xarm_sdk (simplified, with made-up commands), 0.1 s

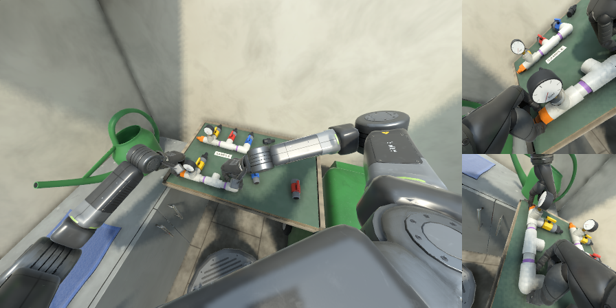R 369 -140 40, -6 1 -100, 86 51 -5, 32, tips 10 1 124, 17 52 121, 7 45 62, -10 43 56, -22 42 51. L 491 45 39, -2 4 -100, -77 64 4, 6, tips 11 -31 124, 16 -59 126, 6 -45 62, -10 -43 56, -22 -41 51. Base. Head -20 49. Camera 65 -27 599, 61 -23 -76, -35 -94 0
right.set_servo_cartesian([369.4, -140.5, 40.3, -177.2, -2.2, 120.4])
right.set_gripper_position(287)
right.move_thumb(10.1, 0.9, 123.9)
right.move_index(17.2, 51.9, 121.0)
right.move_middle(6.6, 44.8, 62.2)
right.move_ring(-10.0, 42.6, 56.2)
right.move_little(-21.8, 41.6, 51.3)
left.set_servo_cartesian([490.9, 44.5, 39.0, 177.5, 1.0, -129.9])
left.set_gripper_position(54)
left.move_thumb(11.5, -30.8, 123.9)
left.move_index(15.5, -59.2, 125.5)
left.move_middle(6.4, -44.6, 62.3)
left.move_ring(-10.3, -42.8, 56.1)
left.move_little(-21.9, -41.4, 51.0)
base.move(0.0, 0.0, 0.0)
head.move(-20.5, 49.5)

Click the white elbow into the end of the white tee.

right.set_servo_cartesian([374.8, -131.9, 40.8, -178.8, -2.7, 120.8])
right.set_gripper_position(154)
right.move_thumb(15.8, 39.5, 120.1)
right.move_index(17.0, 51.8, 120.9)
right.move_middle(6.6, 45.0, 62.3)
right.move_ring(-10.6, 42.1, 56.7)
right.move_little(-21.1, 40.7, 52.0)
left.set_servo_cartesian([478.7, 28.7, 35.1, 177.4, -0.5, -131.7])
left.set_gripper_position(0)
left.move_thumb(16.6, -47.5, 118.8)
left.move_index(18.5, -42.5, 119.8)
left.move_middle(6.4, -44.7, 62.3)
left.move_ring(-10.4, -43.0, 56.1)
left.move_little(-21.4, -41.4, 50.9)
base.move(-0.1, 0.0, 0.0)
